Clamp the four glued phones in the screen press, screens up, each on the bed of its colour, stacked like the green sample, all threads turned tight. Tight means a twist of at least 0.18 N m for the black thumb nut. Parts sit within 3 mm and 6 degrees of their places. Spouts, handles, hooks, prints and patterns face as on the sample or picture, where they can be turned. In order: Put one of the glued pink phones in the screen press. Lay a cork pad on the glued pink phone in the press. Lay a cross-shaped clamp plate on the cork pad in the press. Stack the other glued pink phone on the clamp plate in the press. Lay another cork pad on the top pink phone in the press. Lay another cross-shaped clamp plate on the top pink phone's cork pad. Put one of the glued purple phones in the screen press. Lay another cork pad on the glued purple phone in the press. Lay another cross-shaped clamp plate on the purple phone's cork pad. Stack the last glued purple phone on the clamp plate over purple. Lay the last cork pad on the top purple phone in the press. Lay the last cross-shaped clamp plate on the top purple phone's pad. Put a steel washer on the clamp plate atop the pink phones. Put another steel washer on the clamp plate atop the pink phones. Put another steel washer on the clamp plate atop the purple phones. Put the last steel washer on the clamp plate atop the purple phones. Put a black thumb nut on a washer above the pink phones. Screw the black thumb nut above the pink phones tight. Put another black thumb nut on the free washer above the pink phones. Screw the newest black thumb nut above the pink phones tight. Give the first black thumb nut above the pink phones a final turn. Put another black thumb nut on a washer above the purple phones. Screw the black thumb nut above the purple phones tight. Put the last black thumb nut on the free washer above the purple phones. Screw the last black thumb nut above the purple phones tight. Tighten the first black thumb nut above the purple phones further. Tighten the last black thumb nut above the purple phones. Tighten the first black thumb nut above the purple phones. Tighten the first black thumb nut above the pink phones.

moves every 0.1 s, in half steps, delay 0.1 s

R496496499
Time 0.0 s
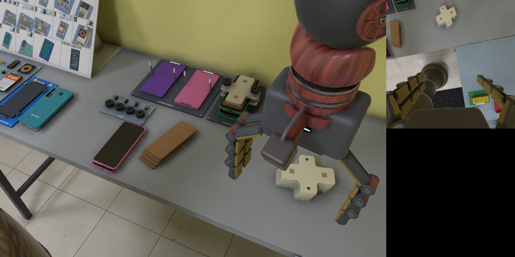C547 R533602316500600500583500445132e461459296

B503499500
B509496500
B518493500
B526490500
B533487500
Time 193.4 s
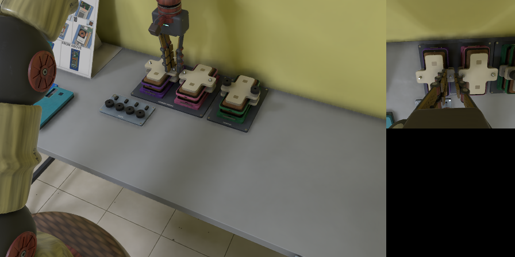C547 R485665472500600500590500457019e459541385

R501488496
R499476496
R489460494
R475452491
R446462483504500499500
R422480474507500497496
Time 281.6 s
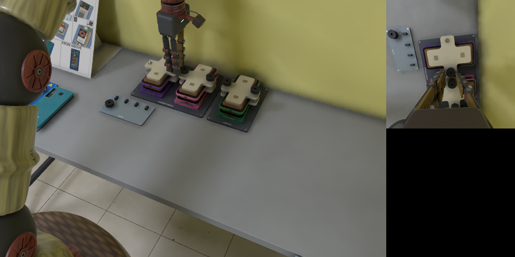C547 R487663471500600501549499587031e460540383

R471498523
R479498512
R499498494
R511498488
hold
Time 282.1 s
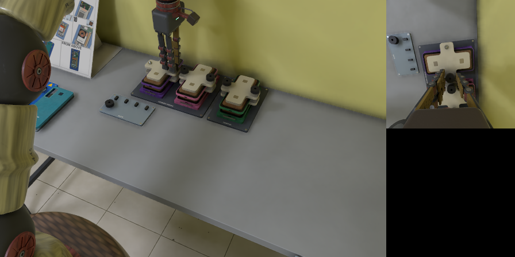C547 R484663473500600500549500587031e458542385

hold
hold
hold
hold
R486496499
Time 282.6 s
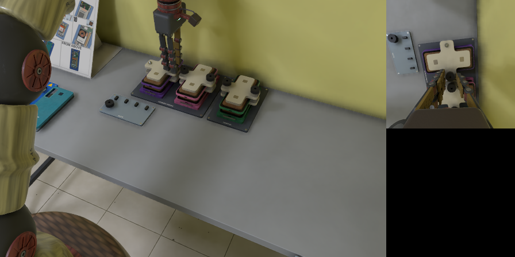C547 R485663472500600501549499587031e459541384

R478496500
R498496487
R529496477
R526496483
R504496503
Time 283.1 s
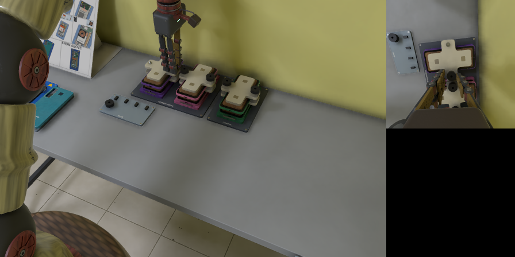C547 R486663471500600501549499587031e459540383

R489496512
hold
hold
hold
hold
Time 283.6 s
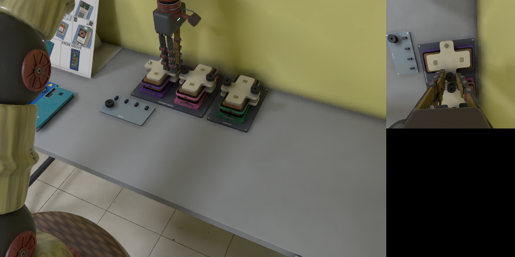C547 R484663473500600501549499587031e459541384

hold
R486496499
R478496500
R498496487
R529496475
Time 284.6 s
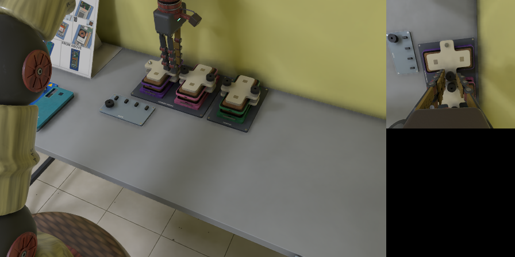C547 R484663473500600501549499587031e459541384

hold
hold
hold
R486496499
R478496500
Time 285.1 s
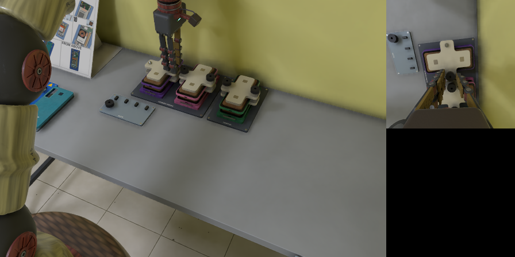C547 R485663472500600501549499587031e459541384

R500494488
R529494477
R527496485
R504496503
R490496510
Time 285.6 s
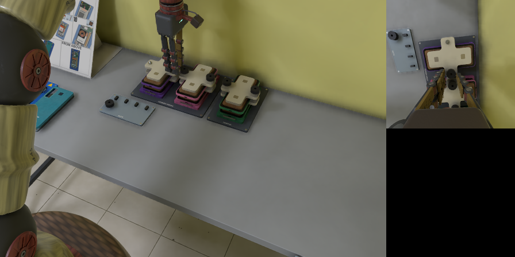C547 R486663471500600501549499587031e459540383

hold
hold
R501496496
hold
hold
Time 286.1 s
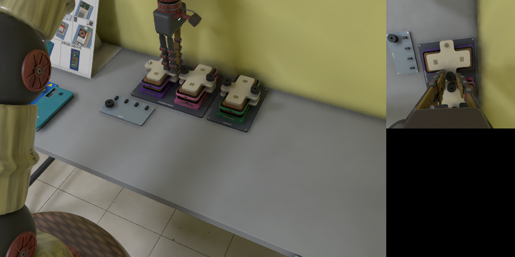C547 R485663472500600501549499587031e459541384

R486496499
R478496500
R500496488
R529496477
R526496483
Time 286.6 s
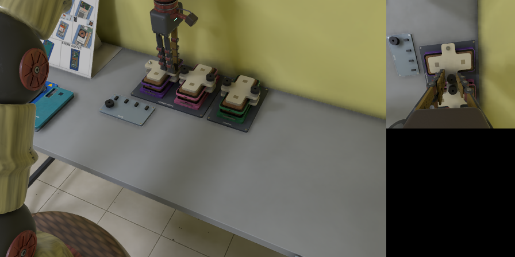C547 R483663472500600501549499587031e458540384

R504496503
R489496512
hold
hold
hold
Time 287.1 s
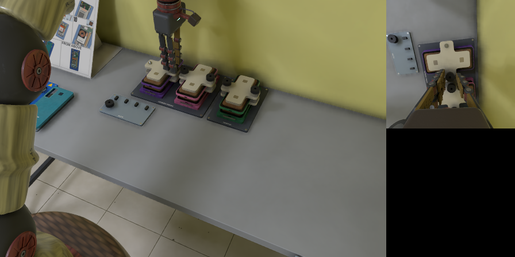C547 R484663473500600501549499587031e459541384

hold
hold
R486496499
R478496500
R498496487
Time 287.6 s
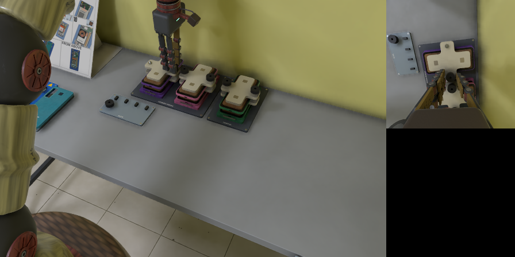C547 R483663473500600501549499587031e458541384

R531494476
R538496483
R522494502
R489496522
R471496525
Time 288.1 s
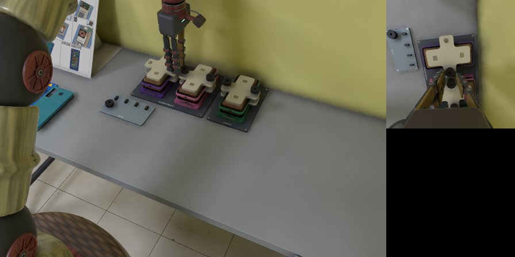C547 R487663471500600501549499587031e460541383

R479498512
R499498494
R509498487
R506496489
hold
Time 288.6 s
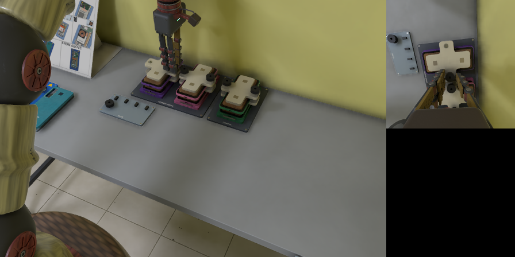C547 R484663473500600501549499587031e459541384

hold
hold
R509496486
R515496478
R493494493
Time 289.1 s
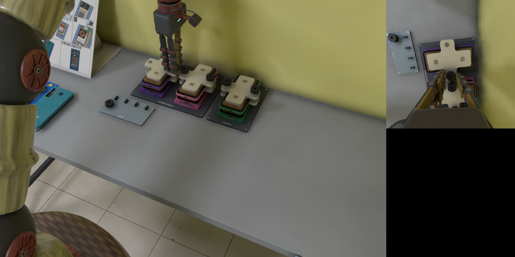C547 R485663472500600501549499587031e459541384

R469494514
R471494525
R494494517
R527496499
R540498482
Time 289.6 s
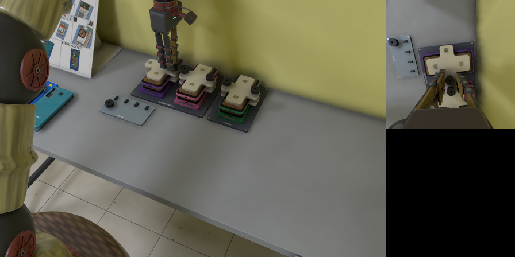C547 R482662474500600500549500587031e457542385

R534498474
R511498478
R476498495
R456496514
R474494515
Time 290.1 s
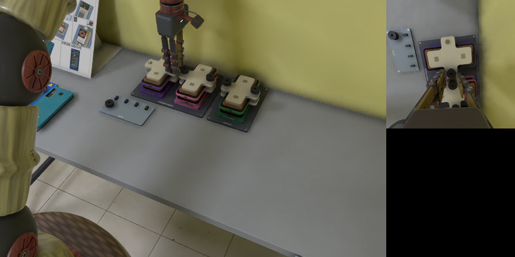C547 R485663471500600501549499587031e459540383

R506496501
R520496494
hold
hold
R498496498
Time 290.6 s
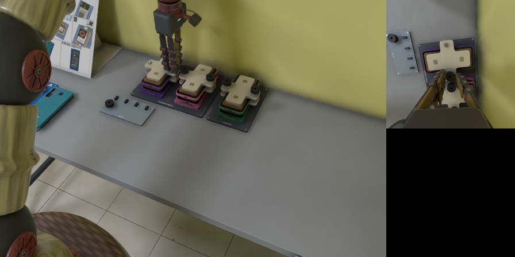C547 R485663472500600501549499587031e459541384

hold
hold
R501488496
R499480496
R486468489
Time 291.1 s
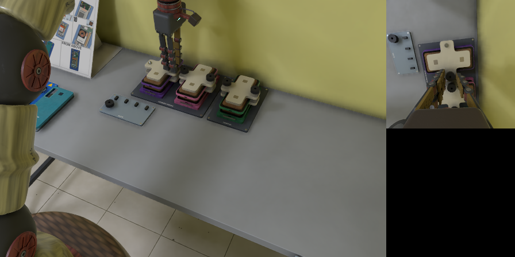C547 R484662472500600501549499587031e459541384

R469466482
R447472471
R428486461500500500503
R419494455500498500500
R417496455500496500500
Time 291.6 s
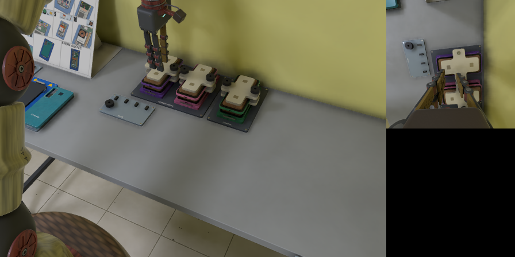C547 R473657466500600501549499587031e453533379

R419496455
R417498455498496502500
R417496455498494502500
R417496455
R419498455500496502500
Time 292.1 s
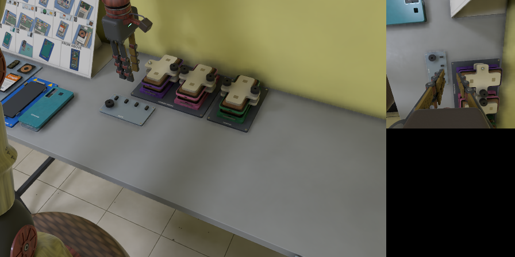C547 R452657455501600501546499589034e443526372

R421500458500496502500
R436522465
R456546475500498500500
R478564485
R493562494500498502500
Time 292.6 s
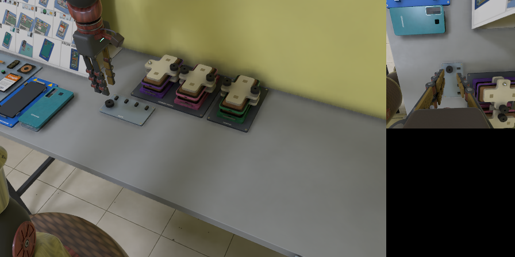C547 R436663447501600501544499590034e435523368

R501546496
R503526496
R501510496
hold
hold
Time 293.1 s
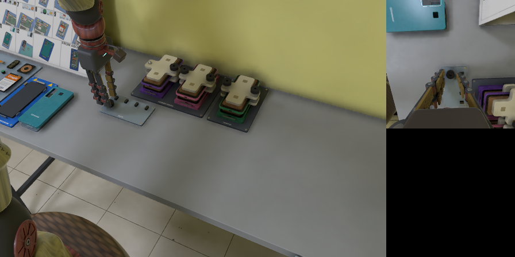C547 R436673447500600500543500590034e435529373

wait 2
R500502498
R500510498
R501514496
R500512498
R500506498
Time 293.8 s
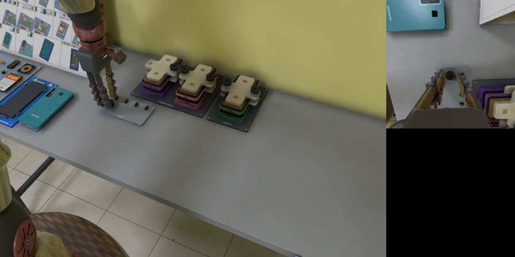C547 R436675447500600500543500590034e435530374

hold
hold
R499496496500500500488
hold
hold
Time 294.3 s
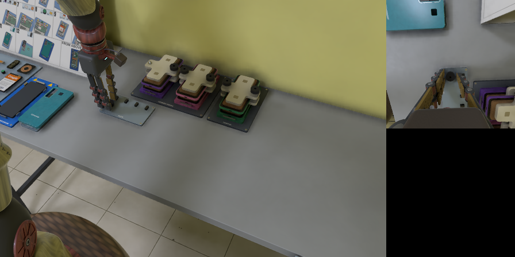C547 R436676447500600500543500590034e435531375

hold
hold
hold
hold
hold
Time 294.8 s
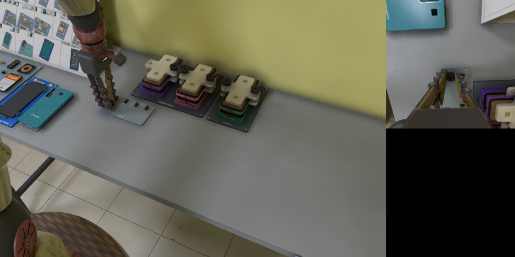C547 R436676447500600500543500590025e435531375

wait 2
R500488498
R500476498
R502454498
R501436496
R502416498500492500500
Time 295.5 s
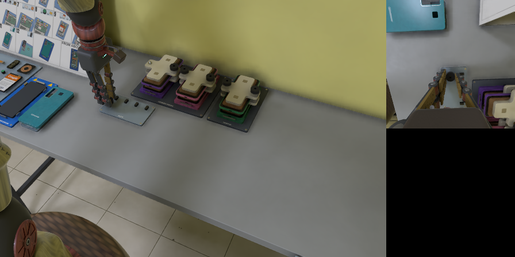C547 R436673447500600500543500590025e435529373

R505412503500484500500
R525432528500468500500
R545464552500456500500
R559490569500446500500
R565498574500442500500
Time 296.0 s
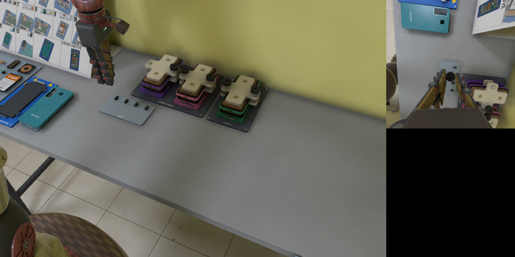C547 R440656452500600501524500597025e437523369

R563498570500440498500
R562494568502444498500
R560494567502450498500
R562496568502460500500
R555504560502476500500
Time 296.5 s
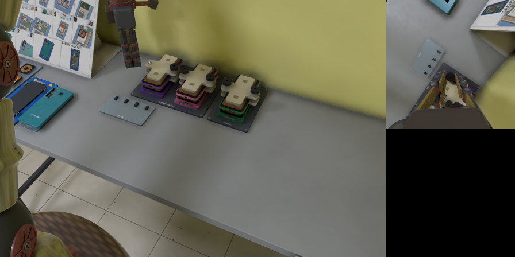C547 R456656471500600500476500597025e444534380

R547510550
R527514528
R511516508
hold
R499500496
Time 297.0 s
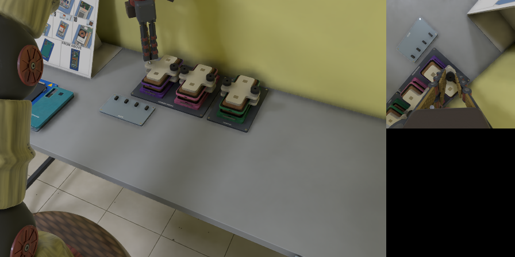C547 R465659482499600500466500594025e449543388

hold
hold
hold
hold
hold
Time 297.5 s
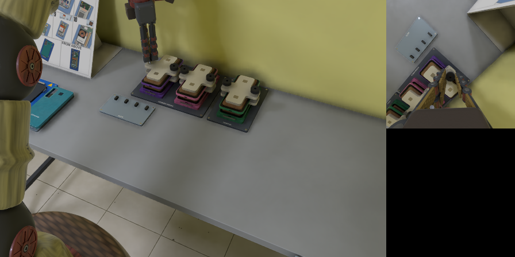C547 R465660482500600500466499594025e449543388

R499500496
R499502496
R498504498
R500504498
R500506498
R501504496
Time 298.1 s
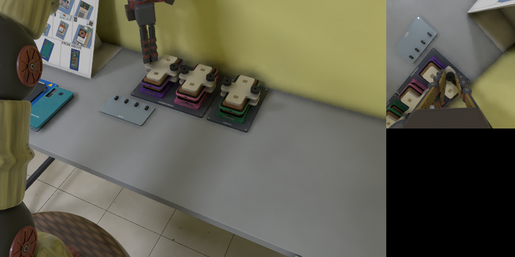C547 R465661482500600500466500594025e449544389

hold
hold
R502500498500544500500
R502500498500588500500
R502500498500612500500
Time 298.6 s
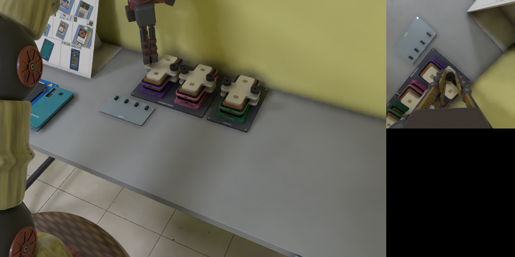C547 R465662481500600500468500595025e449544389

R502500498500606500510
R503500496500572500506
hold
hold
Re500502510
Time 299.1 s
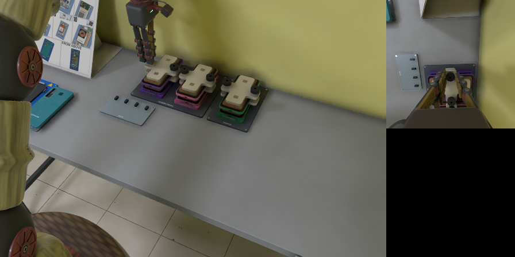C547 R465662482500600500543500590027e449545389

hold
hold
hold
R500496498
hold
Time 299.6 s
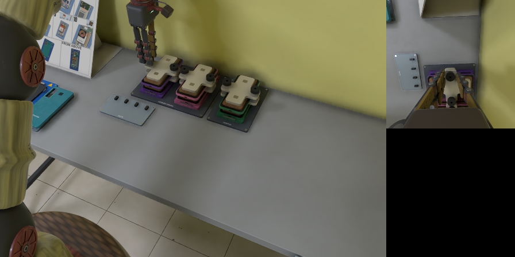C547 R465662482500600500543500590031e449544389

hold
hold
R486496497
R478496498
R498496487
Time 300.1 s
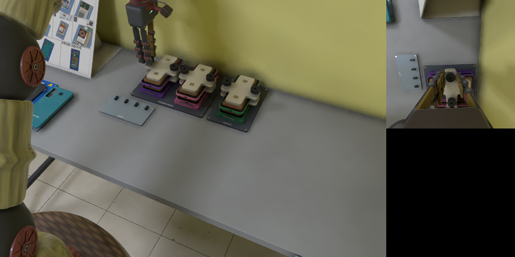C547 R464662482500600500543500590031e449544389

R533494478
R538494485500502500500
R520494504
R486498520
R467498522
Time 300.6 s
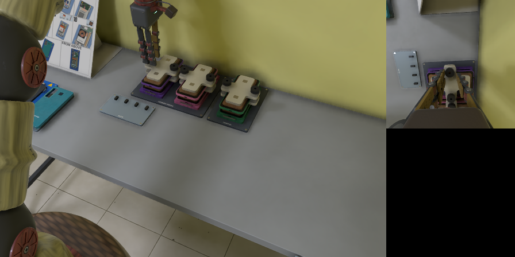C547 R468662481499600500543500590031e451544389

R465498509
R479498492
R513498478
R538494473
R540494486
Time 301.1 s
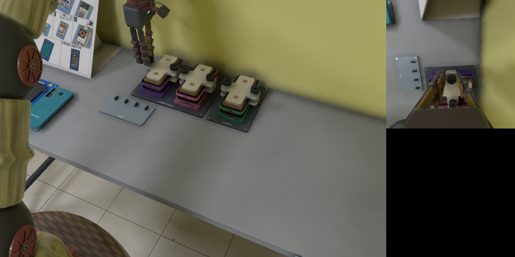C547 R464663481500600500543500590031e448544389

R518494504500500500500
R486496520
R465498522
R463498511
R479498494
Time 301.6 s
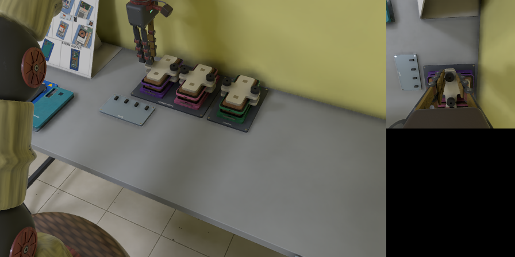C547 R464662483500600500543500590031e449545390

R513496476
R540494471
R540494486
R517496506
R483496523
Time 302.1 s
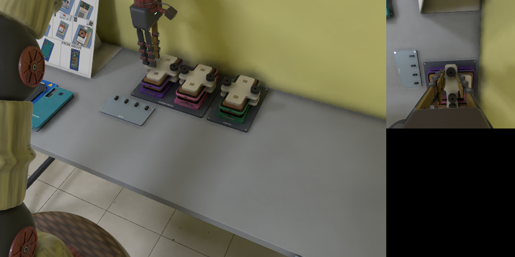C547 R468662480500600501543499590031e451543388

R465500522
R465498511
R479498494
R511498476
R538494471
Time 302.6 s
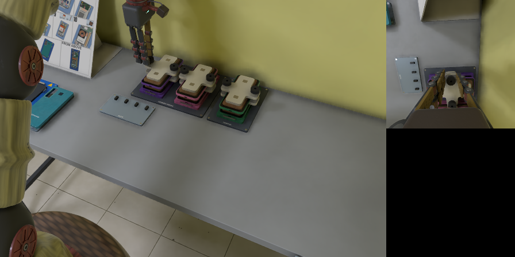C547 R462663482500600500543500590031e448545390

R540494486
R517494506
R485496522
R465498522
R465498511
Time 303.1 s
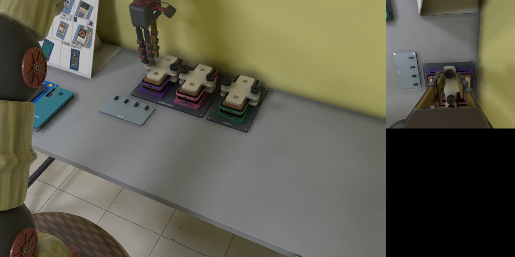C547 R466662482500600500543500590032e450545389

R479498494
R513496478
R538494471
R540494486
R517496506
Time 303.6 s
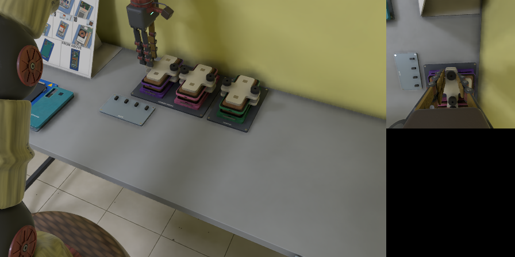C547 R467663480500600501543499590031e449543388

R483496521
R465498522
R465498511
R479498494
R511496476
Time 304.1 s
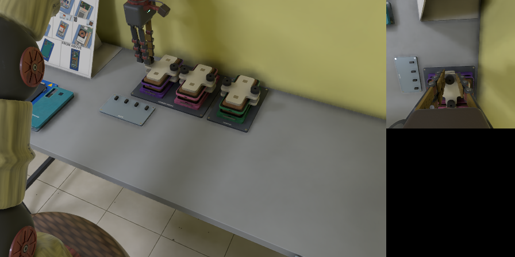C547 R463662483500600500543500590031e448546390

R538494471
R540494486
R517494506
R485496524
R465498522
